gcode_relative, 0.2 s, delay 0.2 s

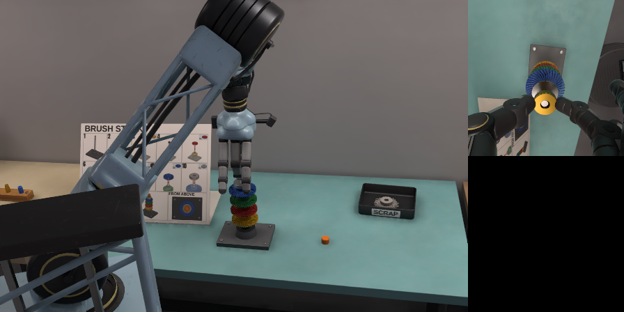R 521 -388 229, 0 0 -100, -94 34 0, 26, tips 0 -27 175, 30 94 176, 0 22 178, -30 103 174. Camera -808 -191 975, 88 -12 -47, -18 -98 -8

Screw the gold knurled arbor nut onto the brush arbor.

G91 G1 X-0.5 Y0.0 Z-1.1 A0.1 B0.1 C-14.1 S10.9
M100 (thumb) 0.0 1.1 -0.8
